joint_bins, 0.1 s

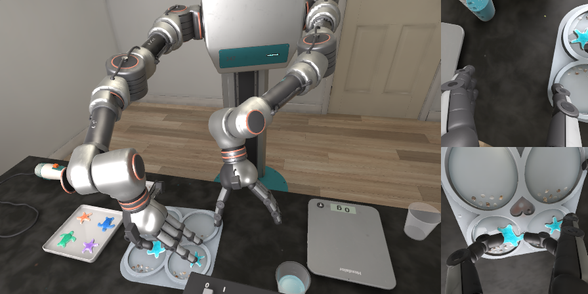R joints 80 26 -100 27 -73 74 104, 745 -332 25, 4 13 -99, 26 95 14, 30, tips 0 -26 129, 23 88 141, 0 22 130, -23 88 141. L joints 82 -17 -100 33 -114 70 -44, 694 -121 40, 44 11 -89, -16 -97 -20, 126, tips 0 76 145, 23 -74 147, 0 -74 147, -23 -74 147. Torso joints 628. Camera 1144 -189 565, -82 3 -56, 8 99 -7

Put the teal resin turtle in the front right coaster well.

128 128 128 128 128 129 128 30 128 128 128 128 128 128 128 128 128 128 128 128 128 128 128 128 128 128 128 255 128 128 128 128 128 128 128 128 128 128 128 128 128
